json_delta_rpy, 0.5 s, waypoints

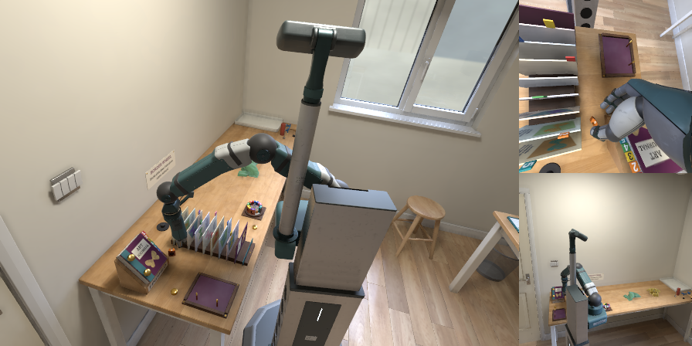R 13 582 146, 52 27 -81, -67 -46 -58, 40, tips 15 19 125, 21 74 126, 4 75 126. Base. Camera -769 291 967, 84 0 -53, 5 -99 9

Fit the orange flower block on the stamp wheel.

{"arm": {"position": {"x": -26.0, "y": 17.1, "z": -57.2}, "rotation": {"roll": -1.4, "pitch": 0.5, "yaw": 13.1}, "thumb": {"thumb_x": 0.1, "thumb_y": -0.2, "thumb_z": 0.0}}, "base": {"forward": 0.1, "left": 0.0, "turn_left": 0.0}}
